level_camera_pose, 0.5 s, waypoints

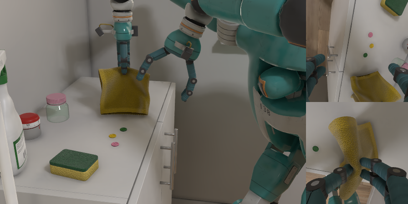R -90 283 1008, 1 100 0, -10 0 100, 9, tips 0 -15 146, 12 12 147, -12 11 147. L 30 269 802, -40 91 6, -92 -40 0, 110, tips 0 64 146, 12 -62 147, -12 -63 147. Camera 429, 0 37 93, 100 -1 0
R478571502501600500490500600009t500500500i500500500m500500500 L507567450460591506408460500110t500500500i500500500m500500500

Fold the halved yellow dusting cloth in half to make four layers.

R476559492501600500490500600000t500505498i500496499m500496498 Lm500500501
